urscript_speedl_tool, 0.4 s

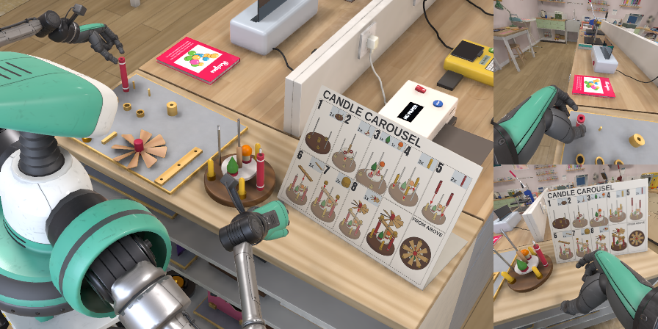R 19 1154 1093, -27 74 61, 91 -1 42, 51, tips 15 1 124, 15 92 126, 6 44 74, -10 40 66, -21 39 60. L -367 1143 1699, 62 77 -16, -24 0 -97, 19, tips 15 -23 125, 15 -71 126, 6 -43 74, -10 -40 66, -21 -39 60. Base. Camera 1277, 0 68 74, 100 1 0

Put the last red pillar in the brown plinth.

speedl(in_tool([0.000, 0.000, 0.000, 0.00, 0.00, 0.00]), a=5) # right
rq_move(119) # right
set_thumb([0.000, 0.000, 0.000]) # right
set_index([0.000, 0.000, 0.000]) # right
set_middle([0.000, 0.000, 0.000]) # right
set_ring([0.000, 0.000, 0.000]) # right
set_little([0.000, 0.000, 0.000]) # right
speedl(in_tool([-0.017, 0.001, 0.044, 0.00, 0.00, 0.00]), a=5) # left
rq_move(234) # left
set_thumb([0.000, -0.014, 0.000]) # left
set_index([0.000, 0.016, 0.000]) # left
set_middle([0.000, 0.000, 0.000]) # left
set_ring([0.000, 0.000, 0.000]) # left
set_little([0.000, 0.000, 0.000]) # left
set_base([0.000, 0.000, 0.000])
